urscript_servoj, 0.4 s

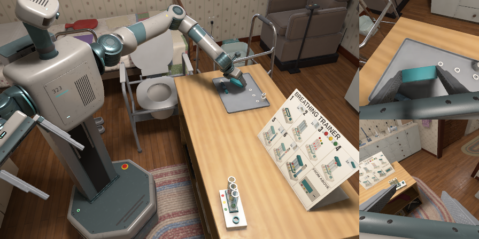R joints 90 65 -40 144 -93 92 77, 483 -264 1251, 74 27 -62, 12 -95 -28, 128. L joints 61 91 -92 93 -132 60 103, 406 835 812, 10 57 -82, 98 -18 0, 93. Torso joints 693. Base. Camera 975 -360 1780, -48 53 -70, 79 61 -7
servoj([1.5736, 1.1396, -0.6914, 2.5068, -1.6240, 1.6089, 1.3470]) # right
rq_move(0) # right
servoj([1.0567, 1.5869, -1.6051, 1.6168, -2.3023, 1.0508, 1.8023]) # left
rq_move(69) # left
set_torso([0.693])
set_base([0.000, 0.000, 0.0000])

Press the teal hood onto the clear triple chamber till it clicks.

servoj([1.0625, 1.5933, -1.5956, 1.6241, -2.2971, 1.0630, 1.7911]) # left
rq_move(93) # left
set_base([0.000, 0.000, -0.0006])
